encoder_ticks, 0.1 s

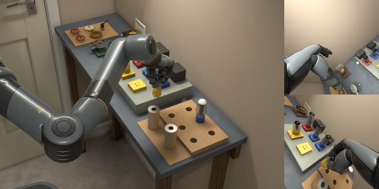R joints 42 67 -38 117 65 -63 25, 596 -181 131, 1 2 -100, 87 50 2, 19, tips 16 30 123, 25 66 125, 6 64 125, -14 43 56. L joints 94 81 -57 89 -91 87 -149, 575 230 398, 0 0 -100, -100 0 0, 96, tips 17 13 122, 29 -106 123, 6 -107 125, -18 -107 121. Torso joints 660. Camera 171 -1111 898, 29 72 -63, 93 -37 0
2524,2810,1615,3378,2783,1328,2331,19,16,30,123,25,66,125,6,64,125,-14,43,56,3119,2974,1399,3059,1009,3032,348,96,17,13,122,29,-106,123,6,-107,125,-18,-107,121,660

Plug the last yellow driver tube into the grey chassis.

2559,2751,1571,3433,2646,1241,2546,4,19,55,115,24,52,121,6,52,119,-13,43,56,3118,2975,1399,3059,1009,3032,348,96,17,13,122,29,-106,123,6,-107,125,-18,-107,121,660
